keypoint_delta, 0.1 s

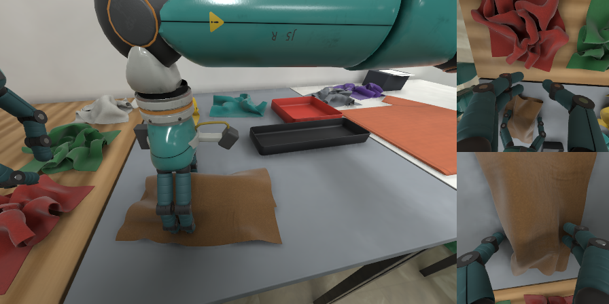R -70 232 180, 0 100 -1, 3 -1 -100, 97, tips 0 -58 146, 12 57 147, -12 57 147. L -263 144 160, 0 100 -1, -21 1 98, 30, tips 0 24 145, 12 -23 147, -12 -23 147. Base. Head -12 38. Camera 248, 0 61 79, 100 0 0

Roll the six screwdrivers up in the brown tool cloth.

R500500498501500479499500521t500513500i500489500m500489500 L500500500499501504501501495t500500500i500500499m500499500 B500500500
